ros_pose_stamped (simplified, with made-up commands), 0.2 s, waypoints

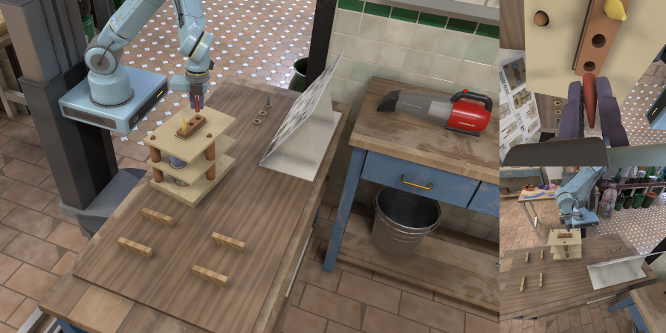R 523 -189 282, 1 -1 -100, -95 -30 -1, 13. Base. Camera 1020 -1167 1049, -23 70 -68, 93 35 4
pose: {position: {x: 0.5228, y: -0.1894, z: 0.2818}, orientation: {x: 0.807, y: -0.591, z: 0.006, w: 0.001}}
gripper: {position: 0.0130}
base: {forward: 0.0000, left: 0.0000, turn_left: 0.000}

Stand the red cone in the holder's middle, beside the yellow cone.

pose: {position: {x: 0.5147, y: -0.2170, z: 0.2692}, orientation: {x: 0.804, y: -0.594, z: 0.004, w: -0.001}}
gripper: {position: 0.0102}
base: {forward: 0.0000, left: -0.0010, turn_left: 0.000}
